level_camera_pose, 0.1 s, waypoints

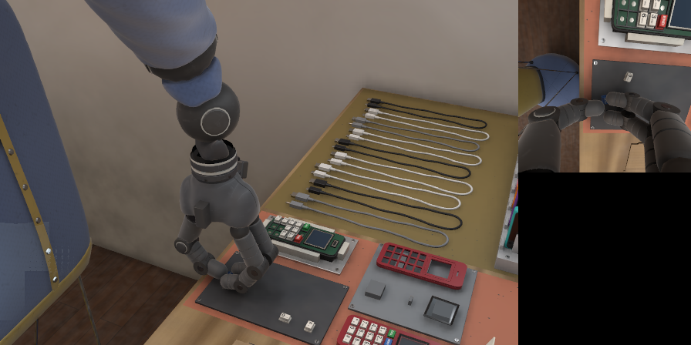R -40 565 642, 7 100 -2, 90 -7 -43, 0, tips 0 -12 159, 15 11 160, -15 10 159. Camera 573, 0 52 86, 100 -1 0
R490641410507600498590493457000t500500500i500500500m500500500

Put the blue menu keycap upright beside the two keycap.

R490639410507600498590493457000t500503499i500496498m500498500
